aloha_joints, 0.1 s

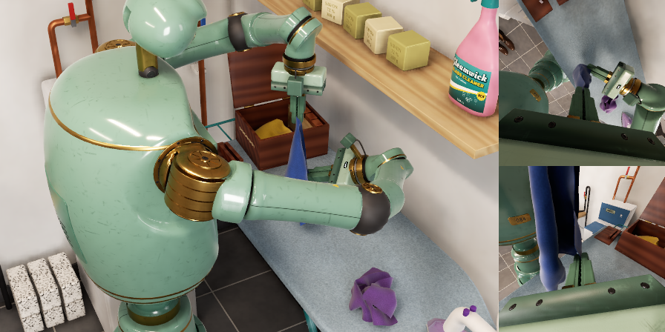R joints 78 21 -97 69 -56 90 -148, 405 9 1028, -61 70 -37, 64 71 28, 2. L joints 93 13 -67 104 153 -146 -159, 375 16 1191, 0 -1 -100, 77 -63 0, 2. Torso joints 403. Base. Camera -268 -1173 2016, 33 75 -58, 91 -41 -1
[1.624, 0.224, -1.169, 1.824, 2.676, -2.547, -2.766, 0.02, 1.360, 0.371, -1.690, 1.204, -0.971, 1.576, -2.576, 0.02, 0.403, 0.000, 0.000, 0.000]

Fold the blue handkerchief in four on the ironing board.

[1.624, 0.224, -1.169, 1.824, 2.676, -2.547, -2.767, 0.00, 1.359, 0.371, -1.690, 1.203, -0.971, 1.576, -2.576, 0.00, 0.403, 0.000, 0.000, 0.000]
